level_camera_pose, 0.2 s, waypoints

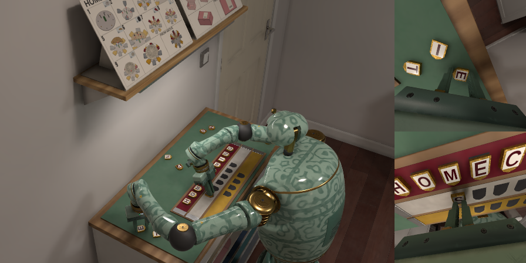R 102 1368 1357, 34 92 -20, 50 0 86, 8. L -187 1383 1159, 0 100 0, -95 0 -30, 34. Base. Camera 1407, 2 61 80, 100 -3 0
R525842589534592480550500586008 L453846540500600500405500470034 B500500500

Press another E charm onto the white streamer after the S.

R527838591532593479556500583048 L455840541500600499404500471024
